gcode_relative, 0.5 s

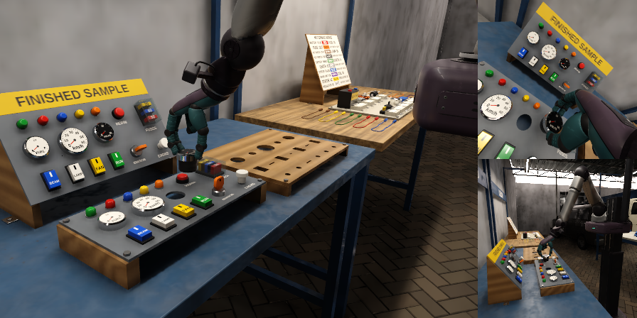R 550 147 97, 0 0 -100, 100 0 0, 39, tips 15 20 124, 24 73 125, 6 73 125, -10 43 56, -22 41 51. Base. Camera 58 682 335, 53 -78 -33, -82 -57 4

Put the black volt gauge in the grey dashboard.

G91 G1 X-3.0 Y20.2 Z-26.8 A0.0 B0.0 C0.0 S23.7
M100 (thumb) 0.9 0.2 -0.9
